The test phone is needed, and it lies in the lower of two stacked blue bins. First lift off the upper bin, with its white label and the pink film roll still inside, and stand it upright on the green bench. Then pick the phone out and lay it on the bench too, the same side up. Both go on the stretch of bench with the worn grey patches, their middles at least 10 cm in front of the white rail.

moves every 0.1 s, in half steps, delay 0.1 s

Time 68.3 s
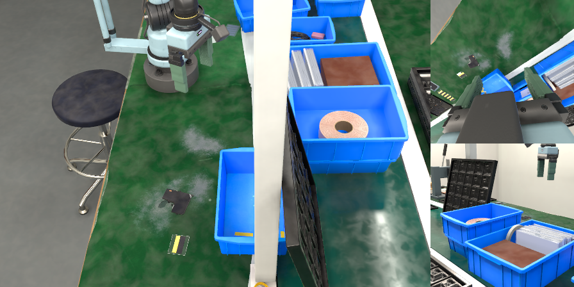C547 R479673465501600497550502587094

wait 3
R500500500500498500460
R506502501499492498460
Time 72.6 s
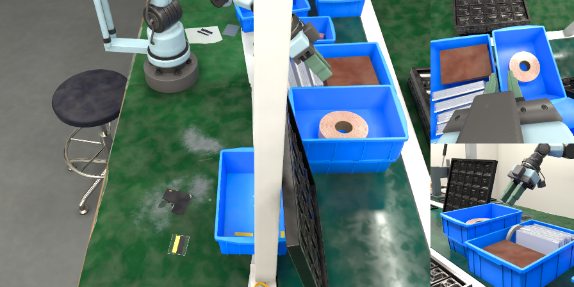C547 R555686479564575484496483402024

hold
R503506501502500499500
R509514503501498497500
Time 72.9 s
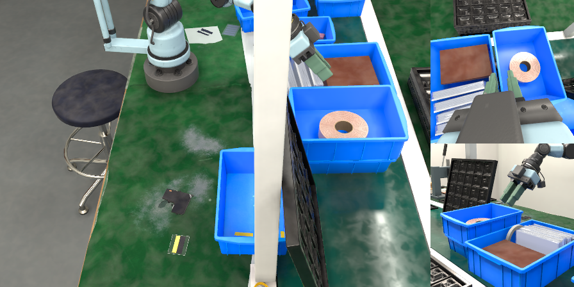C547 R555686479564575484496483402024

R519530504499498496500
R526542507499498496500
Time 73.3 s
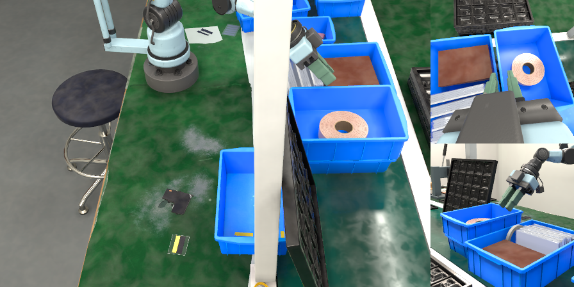C547 R558691479566574485497483402024

R519552492
R513544491
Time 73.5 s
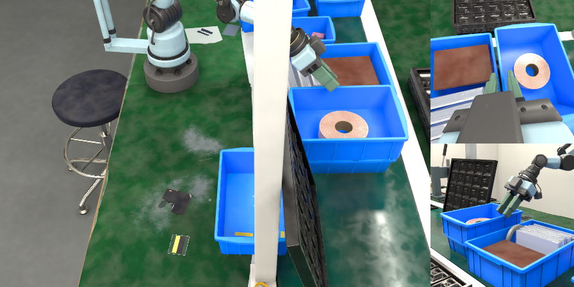C547 R560696479566573485497483402024

R510530493
R507520496
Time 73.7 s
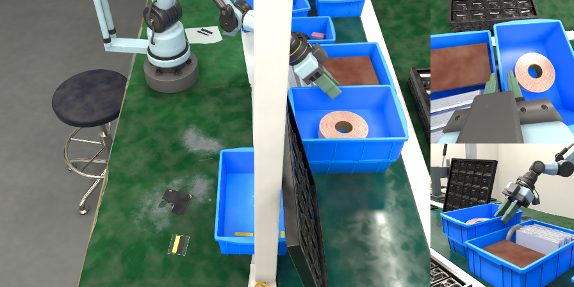C547 R562701478567573485497483402024

hold
hold
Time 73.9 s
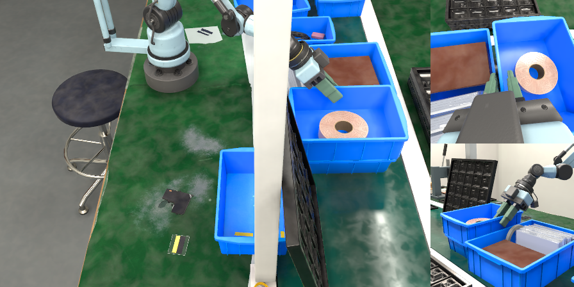C547 R563703478567573485497483401024

hold
hold
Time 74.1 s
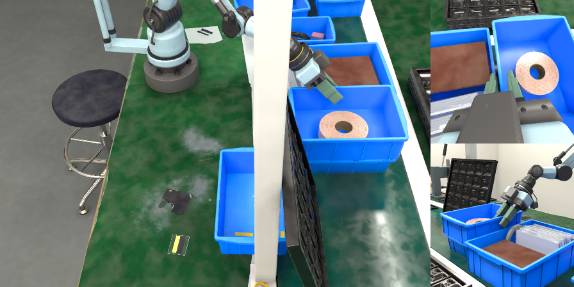C547 R563703478567573485497483401024

hold
hold
hold
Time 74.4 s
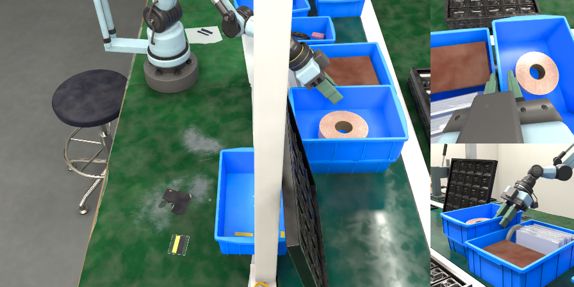C547 R563703478567573485497483401024

hold
hold
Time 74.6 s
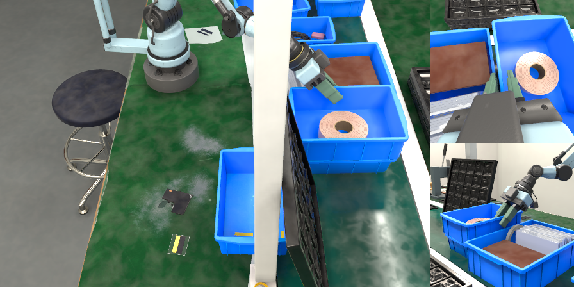C547 R563703478567573485497483401024

hold
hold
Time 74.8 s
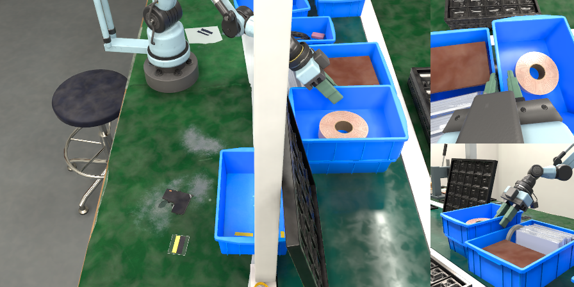C547 R563703478567573485497483401024

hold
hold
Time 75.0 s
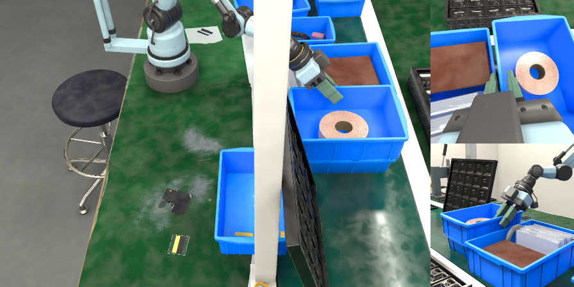C547 R563703478567573485497483401024

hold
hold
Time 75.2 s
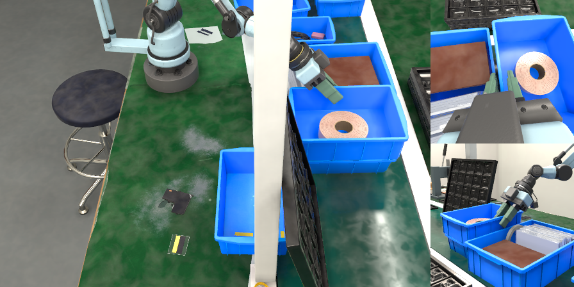C547 R563703478567573485497483401024

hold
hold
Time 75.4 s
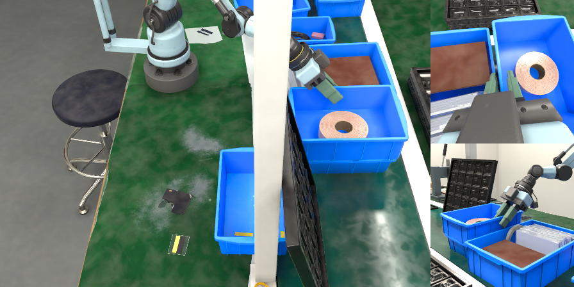C547 R563703478567573485497483401024

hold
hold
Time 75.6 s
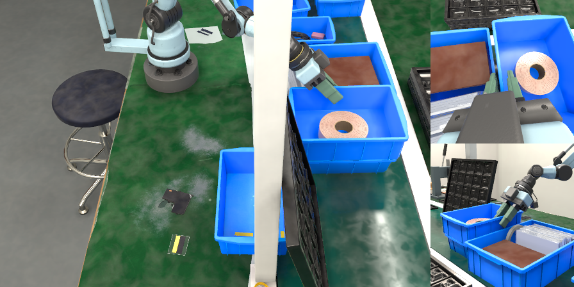C547 R563703478567573485497483401024

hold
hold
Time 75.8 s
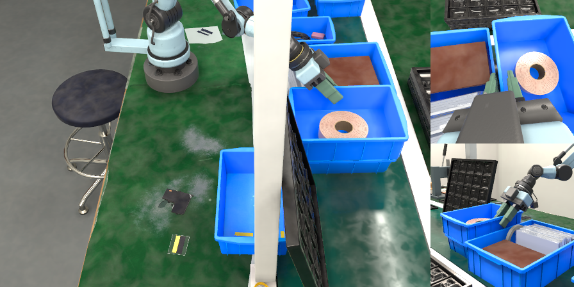C547 R563703478567573485497483401024

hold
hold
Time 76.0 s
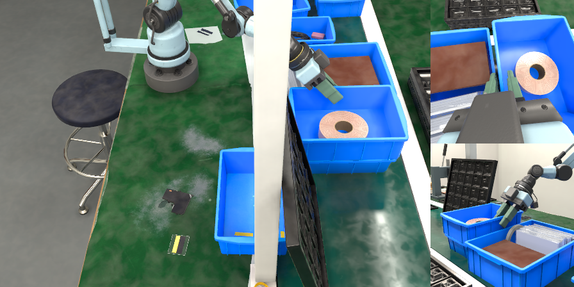C547 R563703478567573485497483401024

R500500500500500500476
hold
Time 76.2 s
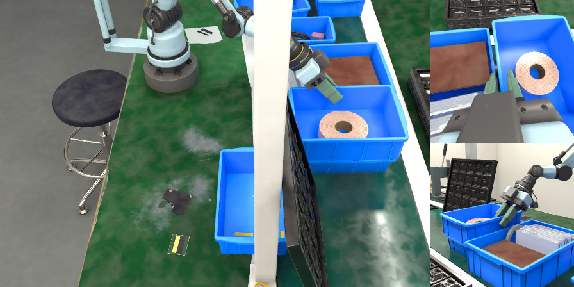C547 R563703478567573485497483401024

hold
hold
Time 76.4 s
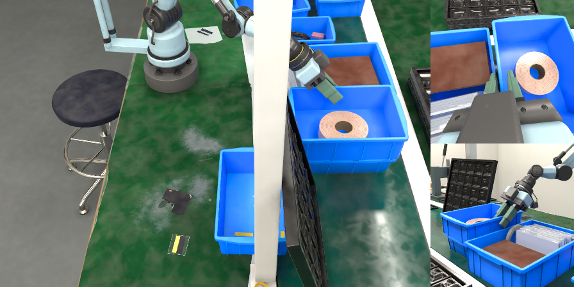C547 R563703478567573485497483401024

hold
hold
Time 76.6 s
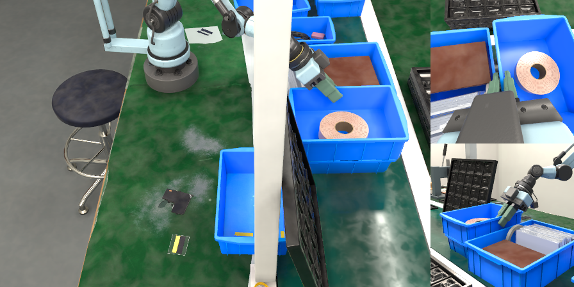C547 R563703478567573486497483401012

R500496500
R500488500
R498472501
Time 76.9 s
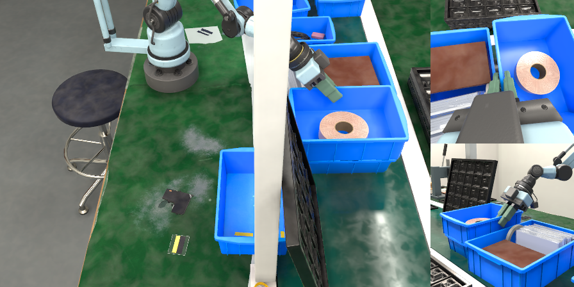C547 R563703478567573486497483401011

R492452503
R489436505
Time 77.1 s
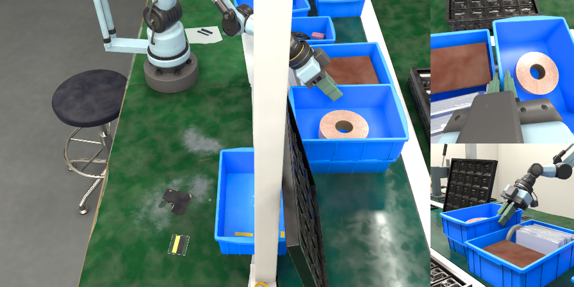C547 R563701478567573486497484401012

R486428507
R488436508
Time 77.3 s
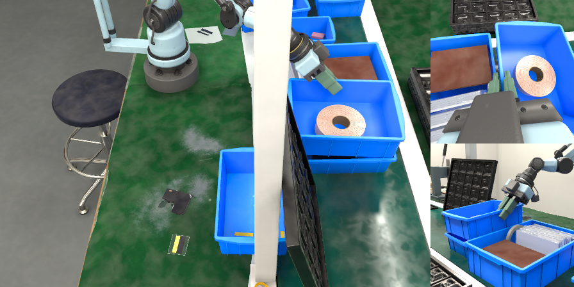C547 R562696478567573486498484401012

R492452506
R494472502
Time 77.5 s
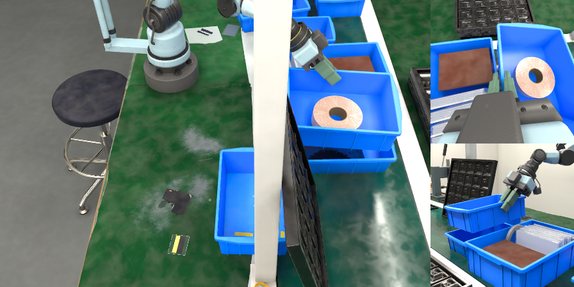C547 R560689479566574486497484401012

R497486499
hold
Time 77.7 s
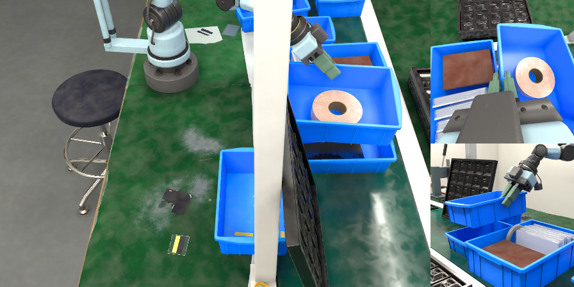C547 R560686480567573486497484401012

hold
hold
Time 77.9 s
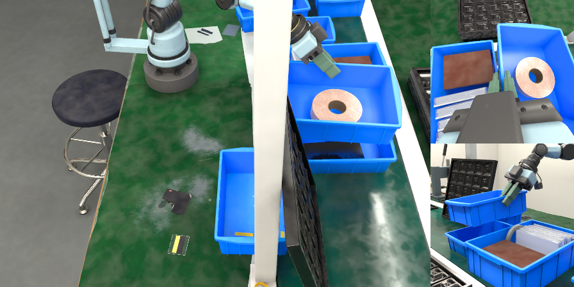C547 R560686479567573486497484401012

R491498501
R482496505496500501500
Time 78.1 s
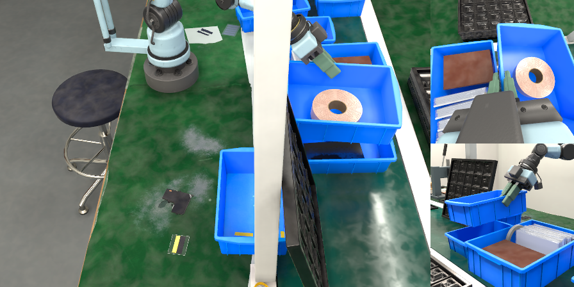C547 R560686479567573486497484401012

R462494508496498501500
R446490512
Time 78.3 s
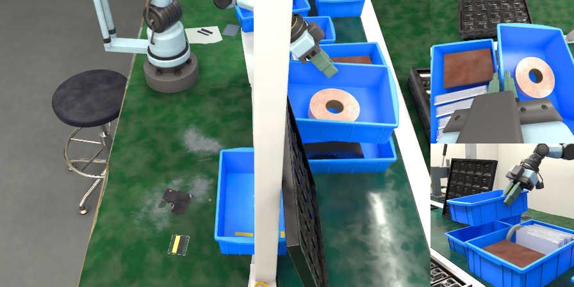C547 R558686480566573486497484401012

R422488516497496499500
R406488521497494499500
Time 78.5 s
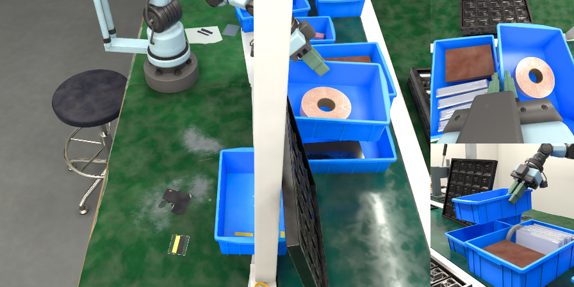C547 R552685481567573486498483401012

R392488521497494499500
R385490521497496499500
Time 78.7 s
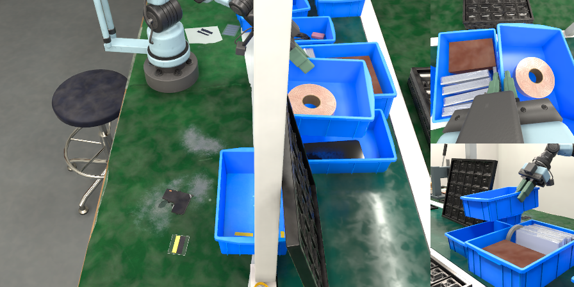C547 R542684483567573488500483401012

R382492518
R380496515497498499500
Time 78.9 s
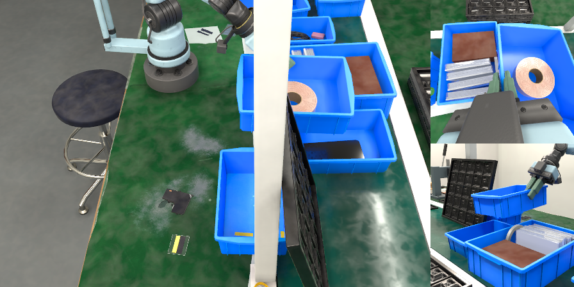C547 R531683485567573488501483401012

R380500507497500499500
R381504498497506499500
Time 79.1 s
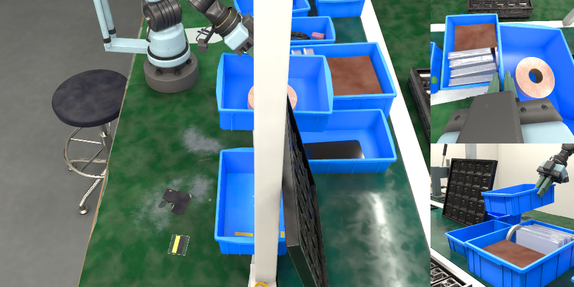C547 R520683487568573489502483401012

R388508476497516499500
R397510458494526499500
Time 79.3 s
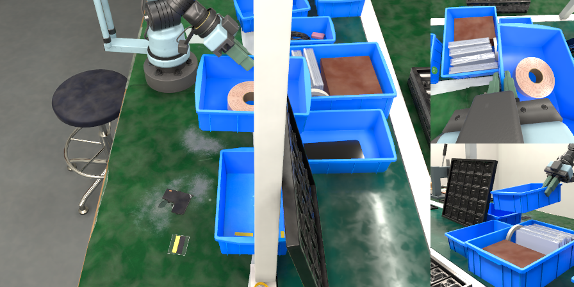C547 R509683486567573487499483401012

R422510444492534498500
R447508439492540498500
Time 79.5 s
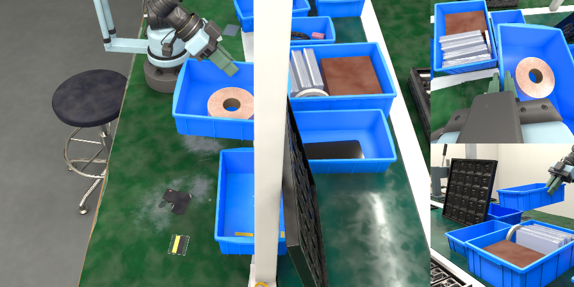C547 R499684482566572480490482402012

R471504438493542500500
R483502442493542500500
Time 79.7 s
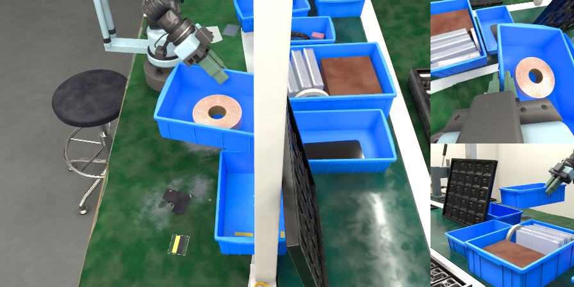C547 R495685476563571470477480405012

R491502446493540500500
R492502452493540500500
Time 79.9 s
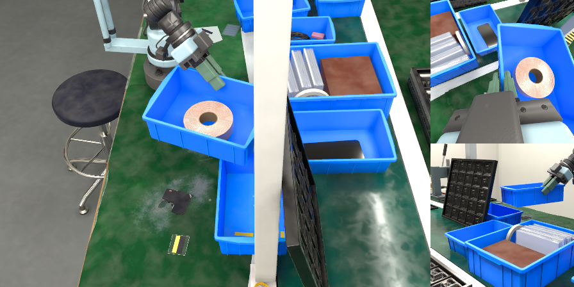C547 R493686471558571460464479409012

R493502457493540500500
R492502462493542500500
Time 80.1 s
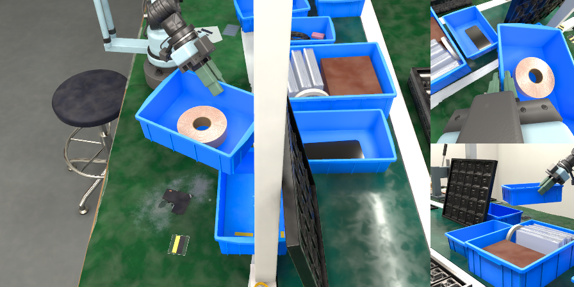C547 R493686466552571452452478415012

R492502467493542500500
R490502471494540502500
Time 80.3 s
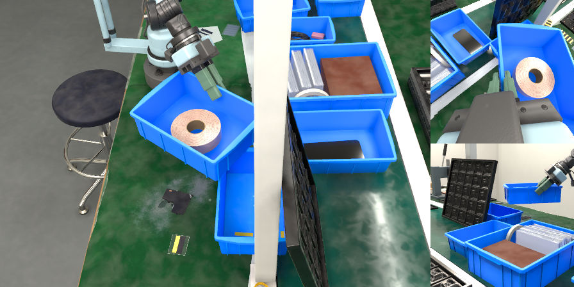C547 R492687463544570444440476423012

R489502476494540502500
R488504479495540503500
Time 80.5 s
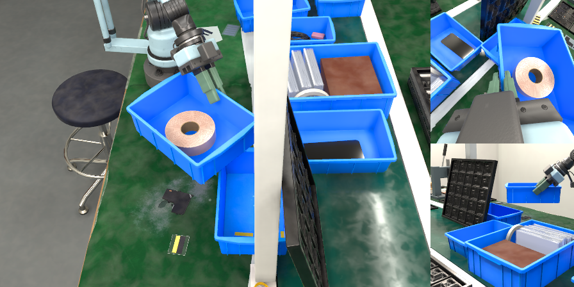C547 R491687460536569437431475432012

R489506483495540503500
R486508486495540503500
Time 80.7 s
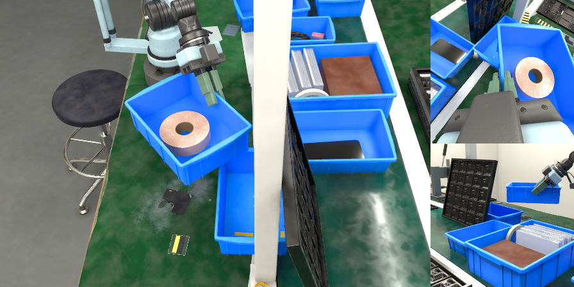C547 R490688458527569432422474443012

R483510489497542502500
R483514492497542502500
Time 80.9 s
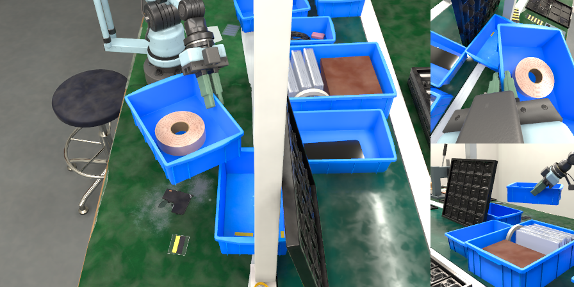C547 R489689457517568429415473454012

R483518497497542502500
R483522499497540502500
